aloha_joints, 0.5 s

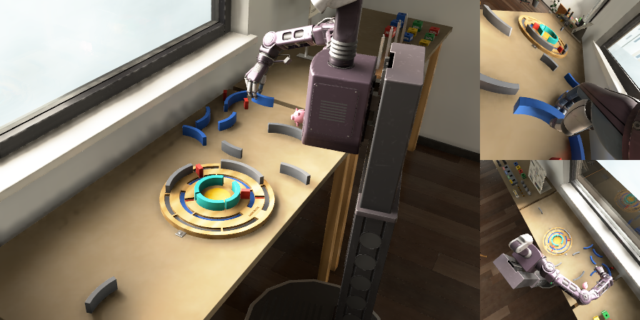R joints 53 85 -75 73 133 -65 -94, 379 -458 903, 0 -1 -100, 42 91 0, 9, tips 13 29 105, 20 50 105, 5 51 105, -8 33 53, -16 30 49. Torso joints 696. Base. Camera -62 1299 1847, 22 -79 -56, -96 -29 3
[0.926, 1.478, -1.313, 1.277, 2.328, -1.134, -1.645, 0.11, 0.013, 0.029, 0.105, 0.020, 0.050, 0.105, 0.005, 0.051, 0.105, -0.008, 0.033, 0.053, -0.016, 0.030, 0.049, 0.696, 0.000, 0.000, 0.000]

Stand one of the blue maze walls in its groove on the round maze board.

[0.928, 1.487, -1.281, 1.662, 2.171, -1.163, -1.591, 0.00, 0.014, 0.043, 0.099, 0.019, 0.044, 0.103, 0.005, 0.044, 0.102, -0.008, 0.033, 0.052, -0.016, 0.030, 0.049, 0.696, 0.000, 0.000, 0.000]
